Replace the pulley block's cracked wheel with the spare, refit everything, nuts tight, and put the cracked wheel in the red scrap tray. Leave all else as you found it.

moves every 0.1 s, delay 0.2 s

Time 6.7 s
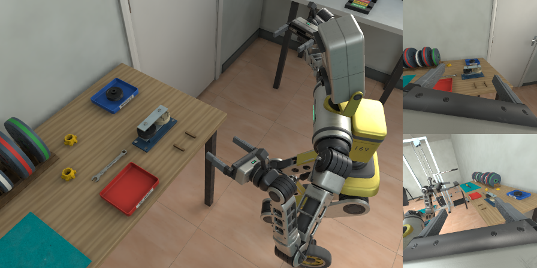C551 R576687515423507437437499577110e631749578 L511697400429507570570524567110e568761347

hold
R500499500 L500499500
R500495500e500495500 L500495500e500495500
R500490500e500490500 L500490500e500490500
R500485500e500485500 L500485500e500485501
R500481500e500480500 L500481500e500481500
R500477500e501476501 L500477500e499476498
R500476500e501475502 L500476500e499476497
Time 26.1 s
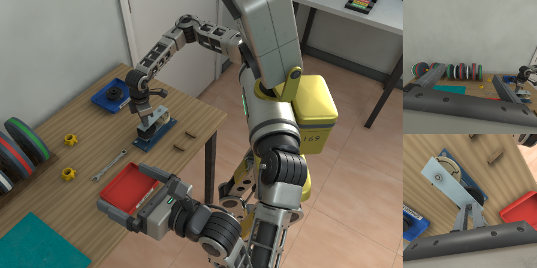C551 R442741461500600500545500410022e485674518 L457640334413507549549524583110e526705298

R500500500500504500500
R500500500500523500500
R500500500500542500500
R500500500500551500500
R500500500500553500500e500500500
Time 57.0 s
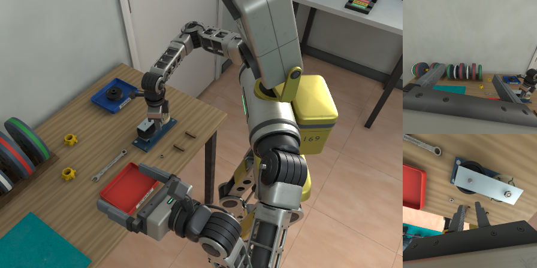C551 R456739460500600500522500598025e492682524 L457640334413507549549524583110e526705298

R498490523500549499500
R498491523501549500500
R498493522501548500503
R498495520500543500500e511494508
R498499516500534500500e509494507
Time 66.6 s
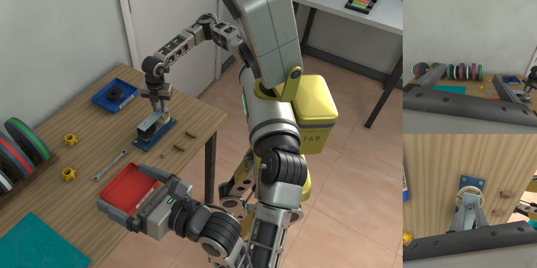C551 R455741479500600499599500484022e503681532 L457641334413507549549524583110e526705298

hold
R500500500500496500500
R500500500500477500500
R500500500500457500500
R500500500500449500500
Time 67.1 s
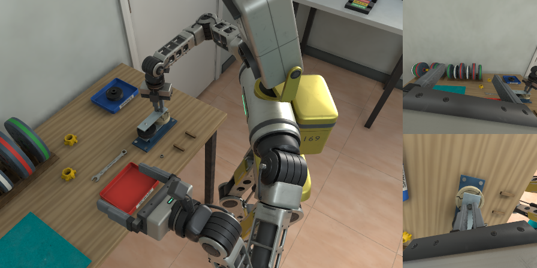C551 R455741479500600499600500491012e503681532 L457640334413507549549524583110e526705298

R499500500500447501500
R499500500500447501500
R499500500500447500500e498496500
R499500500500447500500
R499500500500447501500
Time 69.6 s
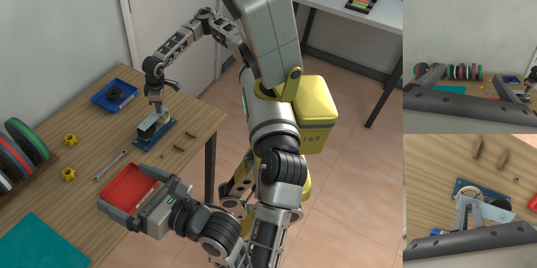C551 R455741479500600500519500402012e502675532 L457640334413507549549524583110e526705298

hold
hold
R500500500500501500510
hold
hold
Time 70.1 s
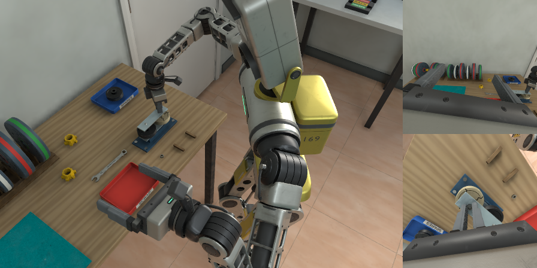C551 R455741479500600500536500407012e502675532 L457640334413507549549524583110e526705298

hold
R500500500500503500500
R500500500500522500500
R500500500500542500500
R500500500500551500500
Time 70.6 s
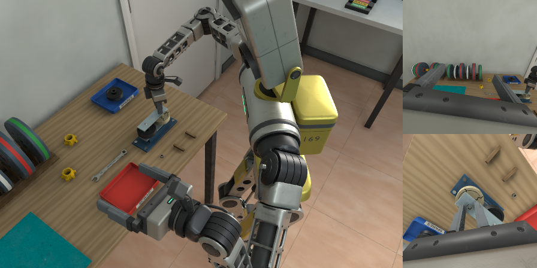C551 R455741479500600500523500403022e502675532 L457640334413507549549524583110e526705298

R500500500500553500500
R500500500500554500500
R500500500500553500500
R500501500500553500500
R500500500500553500500e500499500
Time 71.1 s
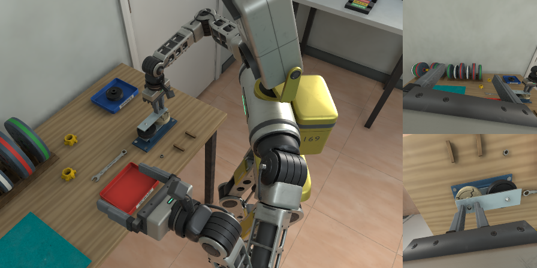C551 R455741479500600500431500428022e502677532 L457641334413507549549524583110e526705298

R500500500500553500500
R500500500500553500500
R500500500500553500500
R500500500500554500500
R500500500500554500500
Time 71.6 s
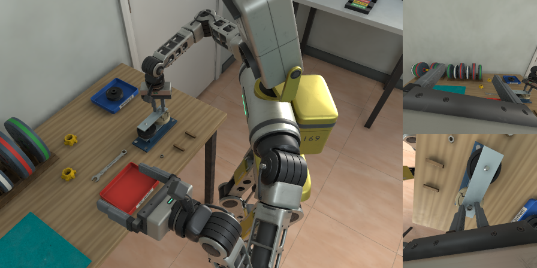C551 R455741479500600500402500519022e502677532 L457641334413507549549524583110e526705298

R500500500500553500500
R500500500500553500500e500500500
R500500500500553500500
R500500500501553500500
R500500500501553500500
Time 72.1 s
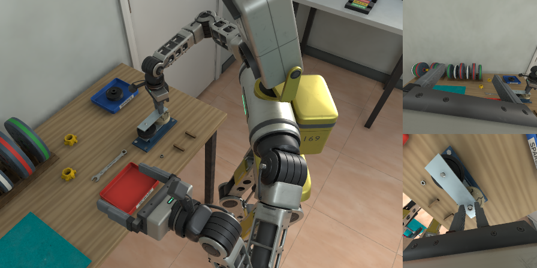C551 R454741479500600500464500593022e502678532 L457641334413507549549524583110e526705298

R500500500500553500500
R500500500500553500500
R500500500500553500500e501500501
R500500500500553500500
R500500500500553500500
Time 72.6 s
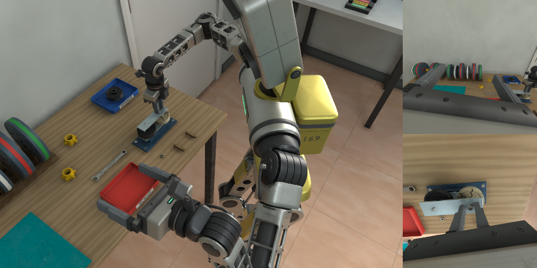C551 R454741479500600500560500580022e503680532 L457640334413507549549524583110e526705298

R500500500500553500500
R501500500500553500500
R500500500500550500500e500499500
R500500500500531500500
R500500500500511500500
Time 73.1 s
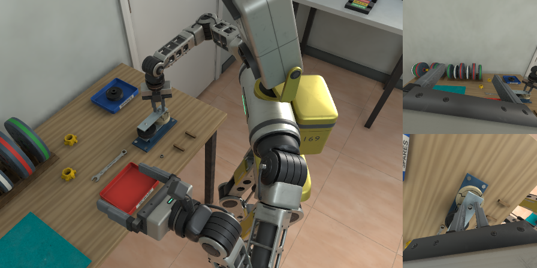C551 R455741479500600500600500494022e503681532 L457640334413507549549524583110e526705298

hold
hold
R500500500500500500478
hold
hold
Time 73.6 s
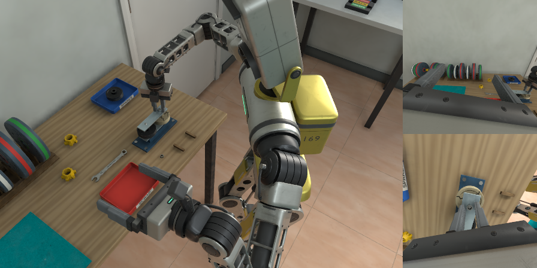C551 R455741479500600500599500484017e503680532 L457641334413507549549524583110e526705298

hold
R500500500500496500500
R500500500500477500500
R500500500500457500500
R500500500500449500500
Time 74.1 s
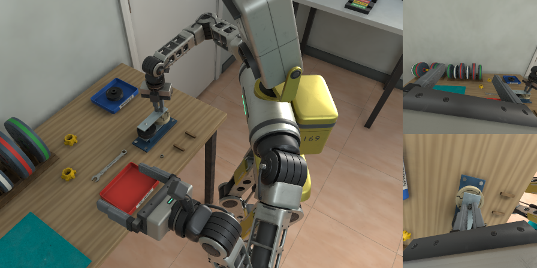C551 R455741479500600500600500499012e503680532 L457640334413507549549524583110e526705298

R499500500500448500500
R499500500500447500500
R499500500500447500500
R499500500500447500500
R499500500500446500500e499495501
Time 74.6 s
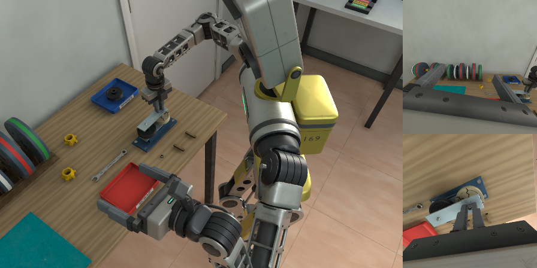C551 R455741479501600500556500583012e503680532 L458640334413507549549524583110e526705298

R499500500500446501500
R499500500500447501500
R499500500500447500500
R499500499500447500500
R499500499499447500500
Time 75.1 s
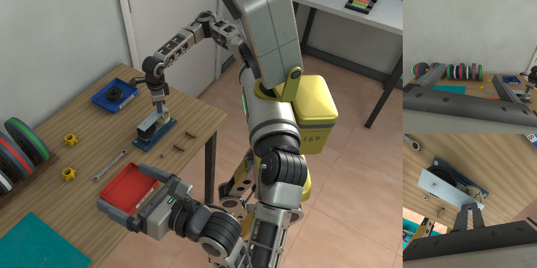C551 R455741479500600501459499591012e502678532 L458640334413507549549524583110e526705298

R499500499499447500500
R499500499499447500500
R499500499499446500500e499496500
R499500499500446500500
R499500499500447500500
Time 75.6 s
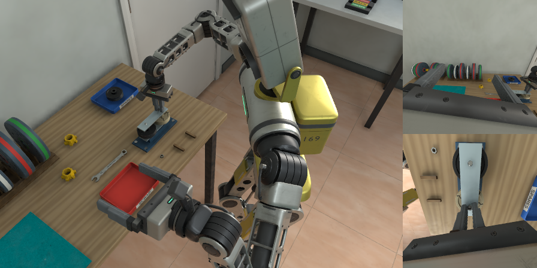C551 R455741479500600501401500515012e502677532 L458640334413507549549524583110e526705298

R499500499499447500500
R500500499499447500500
R500500499500447500500
R500500499500447500500e499496500
R500500499500447500500
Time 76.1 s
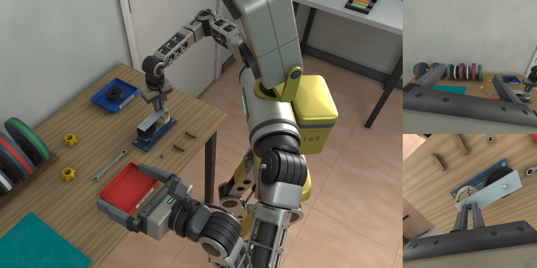C551 R455741479500600500435500424012e502677532 L457640334413507549549524583110e526705298

R500500499500447500500
R500500499500446500500
R500500499500450500500
R500500499500469500500
hold
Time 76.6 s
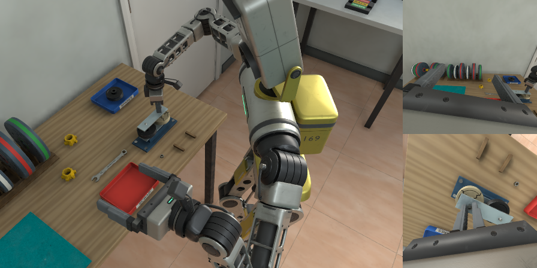C551 R454741479499600500527500404012e502675532 L457641334413507549549524583110e526705298

hold
hold
R500500500500500500510
hold
hold
hold
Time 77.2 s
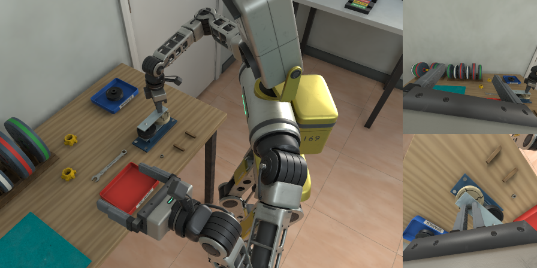C551 R454741479500600500536500407022e502675532 L457640334413507549549524583110e526705298

R500500500500512500500
R500500500500533500500
R500500500500548500500e499498500
R500500500500553500500
R500500500500553500500
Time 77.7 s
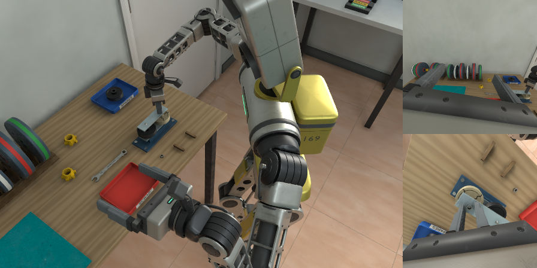C551 R454741479500600500504500400022e502675532 L457640334413507549549524583110e526705298

R501500500499553500500
R500500501500553500500
R500500501500553500500
R500501500500553500500
R500500500500554500500
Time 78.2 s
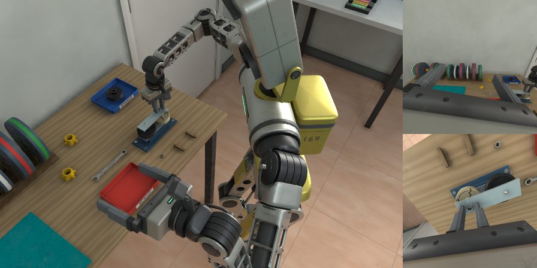C551 R455741479500600500418500443022e502677532 L457640334413507549549524583110e526705298

R500500500500554500500
R500500500500553500500e500499500
R500500500500553500500
R500500500500553500500
R500500500500553500500
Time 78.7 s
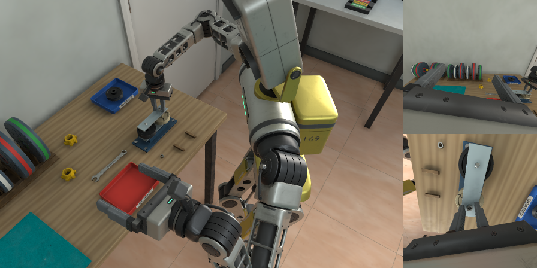C551 R455741479500600500408500539022e502677532 L457640334413507549549524583110e526705298

R500500500500553500500
R500500499500553500500
R500500499500553500500
R500500500500553500500e500500500
R500500501500553500500
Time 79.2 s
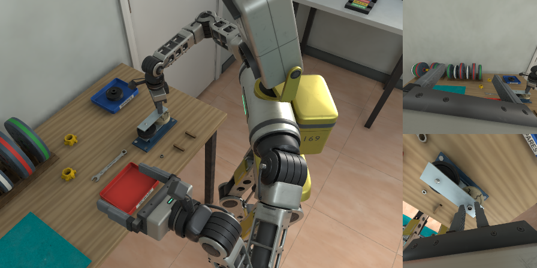C551 R455741479500600500484500599022e503679532 L457641334413507549549524583110e526705298

R500500500500553500500
R501500500500553500500
R500500500500553500500
R500500500500554499500
R500500500500554499500e499498500
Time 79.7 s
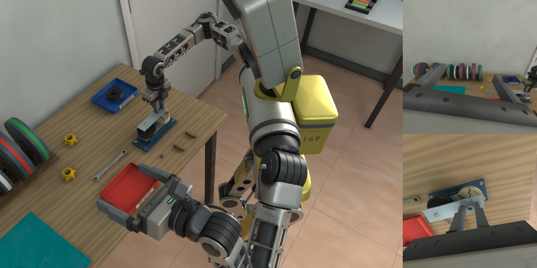C551 R455741479500600500574500567022e503680532 L457640334413507549549524583110e526705298

R500500500501553500500
R500500500501541500500
R500500500500520500500
hold
hold
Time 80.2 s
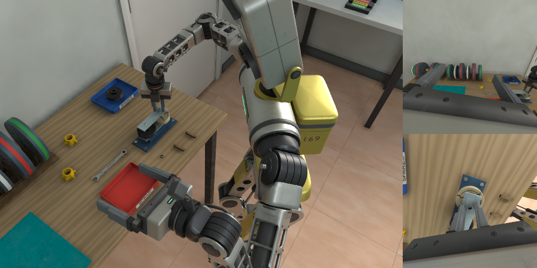C551 R455741479500600500599500486022e503680532 L457640334413507549549524583110e526705298

R500500500500499500478
hold
hold
hold
R500500500500497500500
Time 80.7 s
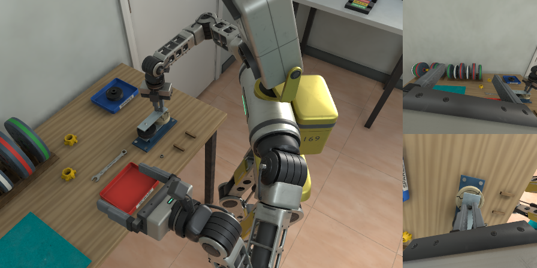C551 R455741479500600500599500485012e503680532 L457640334413507549549524583110e526705298

R500500500500478500500
R500500500500457500500
R500500500500449500500
R499500500500447500500
R499500500500447500500
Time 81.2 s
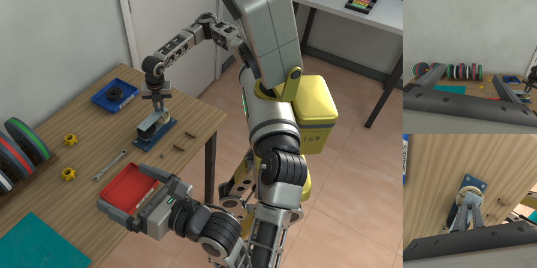C551 R455741479500600500596500527012e503680532 L457640334413507549549524583110e526705298

R499500500500447500500
R499500500500447500500
R499500500500447500500e499494501
R499500500499447500500
R499500500500447500500
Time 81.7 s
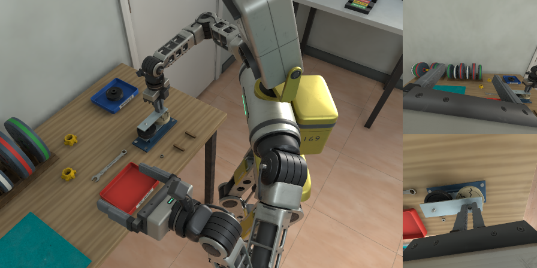C551 R455741479500600501529499596012e502679532 L458640334413507549549524583110e526705298

R499500500500447500500
R499500499500446500500
R499500499499446500500
R499500499499447500500
R499500499500447500500
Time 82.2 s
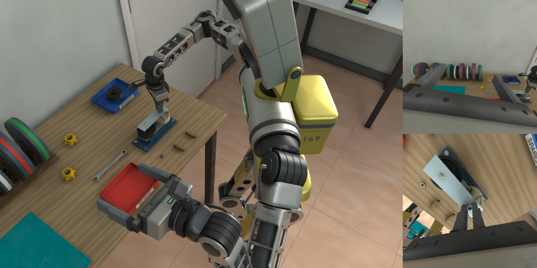C551 R455741479500600501434500575012e502678532 L458640334413507549549524583110e526705298

R499500499500447500500
R499500499499447500500e500495501
R499500499499447500500
R499500499499447500500
R499500499499446500500
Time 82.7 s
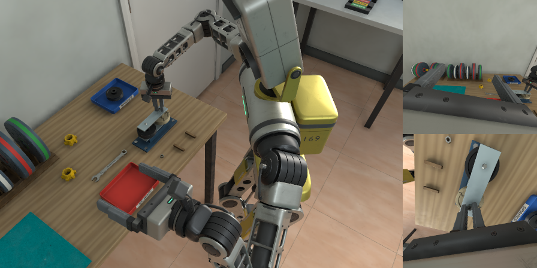C551 R455741479500600501401500485012e502676532 L458640334413507549549524583110e526705298

R500500499500446500500
R500500499500447500500
R500500499499447500500
R500500499499447500500
R500500499500447500500e498494500
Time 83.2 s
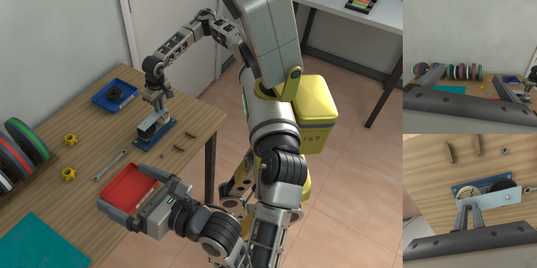C551 R455741479500600500460500408012e502676532 L457641334413507549549524583110e526705298

R500500499500450500500
R500500499500469500500
R500500500500489500500
hold
hold
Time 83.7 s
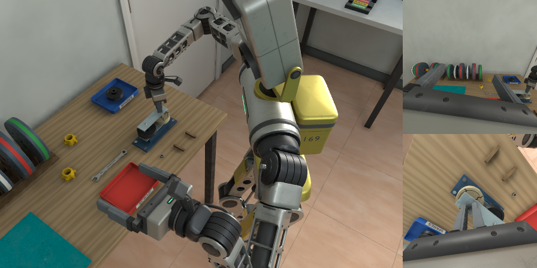C551 R455741479500600500536500407012e502674532 L457640334413507549549524583110e526705298

R500500500500500500510
hold
hold
hold
R500500500500504500500
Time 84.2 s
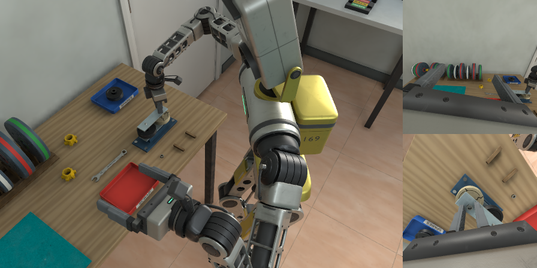C551 R455741479500600500537500407022e502674532 L457640334413507549549524583110e526705298

R500500500500523500500
R500500500500543500500
R500500500500551500500
R500500500500553500500
R500500500500553500500
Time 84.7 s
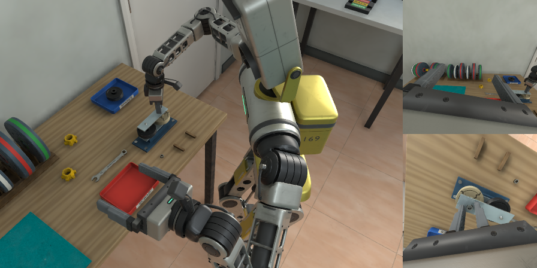C551 R455741479500600500484500401022e502675532 L457640334413507549549524583110e526705298

R500500500500553500500
R500500500500553500500
R500500500500553500500
R500500500500553500500e500500500
R500500500500553500500
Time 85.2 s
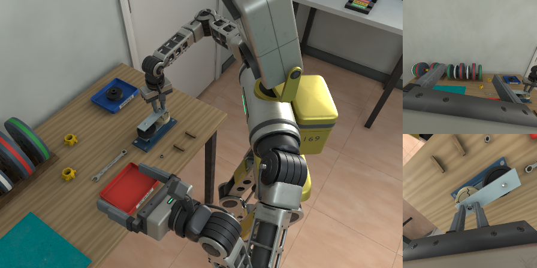C551 R455741479500600500408500460022e502677532 L457640334413507549549524583110e526705298

R500500500500553500500
R500501500500554500500
R500500500500554500500
R500500500500553500500
R500500500501553500500e499499500
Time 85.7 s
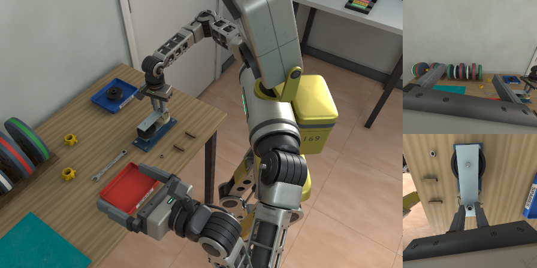C551 R455741479500600500418500557022e502678532 L457641334413507549549524583110e526705298

R500500500501553500500
R500499500500553500500
R500500500500553500500
R500500500500553500500
R500500500500553500500
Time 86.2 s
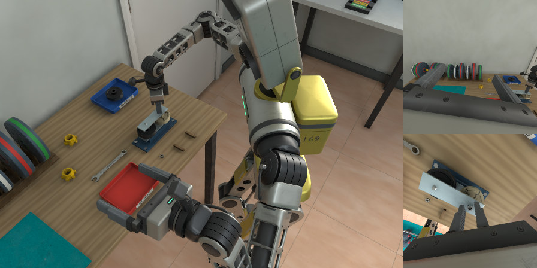C551 R455741479501600500504500600022e502679532 L457640334413507549549524583110e526705298

R500500500500553500500
R500500500500553500500e500500500
R500500500500553500500
R500500500500553500500
R500500500500554500500
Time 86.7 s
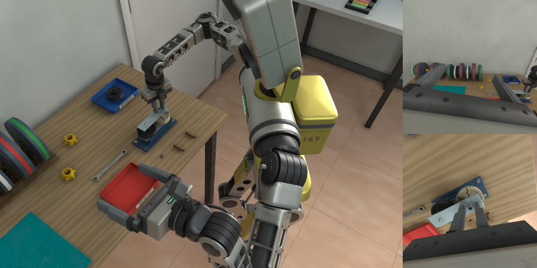C551 R455741479500600500586500550022e503680532 L457641334413507549549524583110e526705297

R500500500500550500500
R500500500500531500500
R500500500500511500478
hold
hold
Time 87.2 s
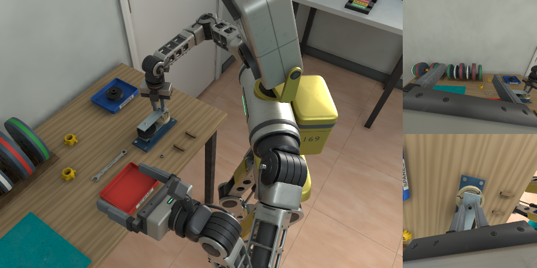C551 R455741479500600499599500484014e503681532 L457640334413507549549524583110e526705297

hold
R500500500500496500500
R500500500500477500500
R500500500500457500500e498497499
R500500500500448500500
